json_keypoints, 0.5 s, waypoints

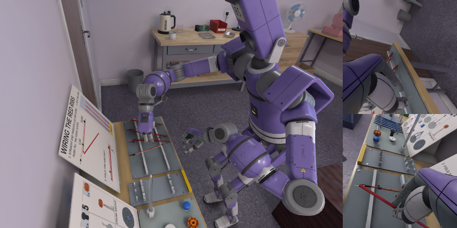R 536 -20 66, -16 -1 -99, 41 91 -7, 0, tips 15 38 124, 24 53 126, 6 54 125, -10 43 56. L 402 68 69, 56 1 -83, -1 100 0, 5, tips 15 -33 124, 16 -61 125, 6 -44 74, -10 -40 66. Base. Camera 671 625 710, -26 -76 -60, -96 28 7
{"right": {"points": [555.5, -19.8, 184.1, 531.9, -29.7, 66.4, 540.1, -11.3, 64.9], "thumb": [15.2, 38.3, 124.0], "index": [23.6, 53.4, 125.6], "middle": [6.1, 53.6, 125.3], "ring": [-10.0, 42.6, 55.9]}, "left": {"points": [334.8, 67.0, 167.8, 402.2, 80.1, 68.6, 402.5, 55.5, 68.6], "thumb": [15.2, -32.7, 123.9], "index": [15.9, -61.1, 125.3], "middle": [6.3, -43.6, 74.0], "ring": [-9.8, -40.4, 65.8]}, "base": [0.0, 0.0, 0.000]}

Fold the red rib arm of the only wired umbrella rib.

{"right": {"points": [532.5, -20.9, 160.9, 535.1, -29.8, 40.8, 543.4, -11.6, 41.3], "thumb": [16.2, 49.1, 120.5], "index": [22.1, 48.5, 123.5], "middle": [6.2, 49.4, 123.2], "ring": [-10.0, 42.7, 55.8]}, "left": {"points": [334.8, 67.0, 167.6, 402.1, 80.3, 68.4, 402.4, 55.2, 68.4], "thumb": [15.4, -32.8, 123.9], "index": [15.9, -61.3, 125.3], "middle": [6.3, -43.5, 73.8], "ring": [-9.8, -40.4, 65.9]}}
